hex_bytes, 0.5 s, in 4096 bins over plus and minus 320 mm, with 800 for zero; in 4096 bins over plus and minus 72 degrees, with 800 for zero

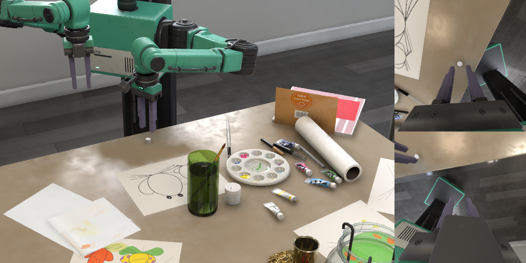R -323 821 1693, 0 100 0, -98 0 -21, 28. L -133 922 1632, 0 100 0, -79 0 62, 28. Camera 1736, 1 50 87, 100 -1 0

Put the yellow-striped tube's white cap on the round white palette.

800800800800800800A538027F3805800800800A7E
